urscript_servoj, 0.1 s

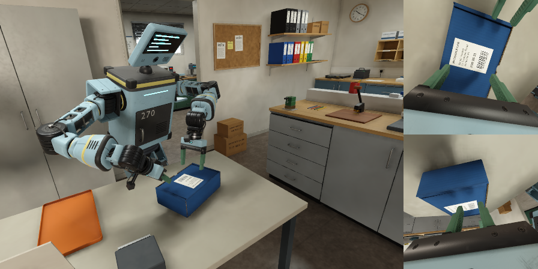R joints 83 64 -79 95 117 -64 104, 466 -272 132, -2 64 -76, -100 -8 -3, 34. L joints 110 -5 -106 68 102 -62 -12, 494 -131 145, 3 -25 -97, -99 -12 0, 92. Torso joints 474. Base. Camera 1082 -746 607, -61 71 -35, 77 63 -5
servoj([1.4558, 1.1149, -1.3824, 1.6603, 2.0503, -1.1167, 1.8095]) # right
rq_move(176) # right
servoj([1.9137, -0.0874, -1.8555, 1.1911, 1.7737, -1.0748, -0.2137]) # left
rq_move(42) # left
set_torso([0.474])
set_base([0.000, 0.000, 0.0000])

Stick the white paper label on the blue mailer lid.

servoj([1.5024, 1.1650, -1.3600, 1.6360, 2.0626, -1.2249, 1.7301]) # right
rq_move(148) # right
servoj([1.9939, 0.0635, -1.8585, 1.4010, 1.7883, -1.1090, -0.0732]) # left
set_torso([0.476])
set_base([0.000, 0.000, 0.0003])
